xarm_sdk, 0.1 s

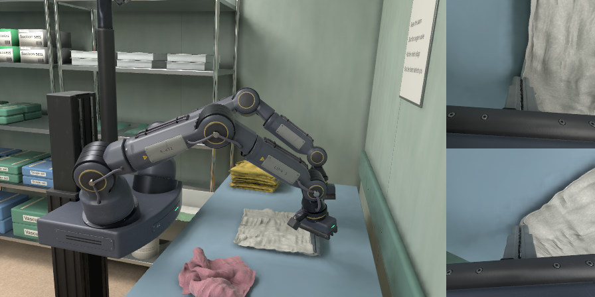R 649 15 865, 14 24 -96, -85 53 1, 2. L 651 242 864, 14 -13 -98, -99 -5 -13, 2. Base. Camera 628 -1029 1409, -25 94 -24, 96 27 3
right.set_servo_cartesian([649.1, 14.6, 865.3, 179.6, 16.2, -122.2])
right.set_gripper_position(14)
left.set_servo_cartesian([651.1, 241.6, 864.0, -172.2, -7.9, -88.4])
left.set_gripper_position(16)
base.move(0.0, 0.0, 0.0)

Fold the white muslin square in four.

right.set_servo_cartesian([648.7, 12.4, 863.3, 180.0, 15.9, -121.9])
right.set_gripper_position(15)
left.set_servo_cartesian([650.4, 243.1, 862.1, -172.3, -7.9, -88.4])
left.set_gripper_position(170)
base.move(-0.2, 0.2, 0.0)
